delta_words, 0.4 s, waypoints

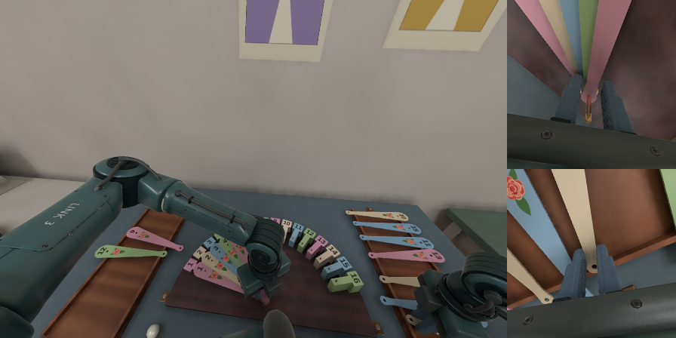R 382 503 125, 0 100 0, -36 0 -93, 14. L 23 490 183, 0 100 0, 88 0 47, 25. Base. Camera 530, 0 56 83, 100 0 0

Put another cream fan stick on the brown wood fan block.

R left 3 up 24 away 1 tipaway 0 close 14 L left 7 up 51 away 8 tipaway 1 open 1 B500500500
